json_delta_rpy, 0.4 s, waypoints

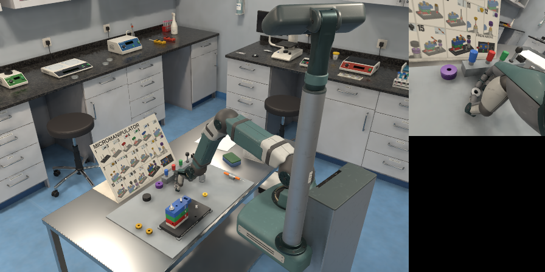R 728 -12 4, 23 35 -91, 84 -55 0, 12, tips 18 23 106, 18 57 108, 7 44 74. Base. Camera -471 875 1125, 65 -58 -49, -67 -74 0

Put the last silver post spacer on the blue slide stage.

{"arm": {"position": {"x": -6.7, "y": 3.3, "z": 15.5}, "rotation": {"roll": 0.0, "pitch": 0.1, "yaw": 0.0}, "grip": 0.07, "thumb": {"thumb_x": 0.0, "thumb_y": 3.6, "thumb_z": -0.9}, "index": {"index_x": 0.1, "index_y": -4.0, "index_z": -1.3}, "middle": {"middle_x": 0.0, "middle_y": 0.1, "middle_z": -5.2}}}
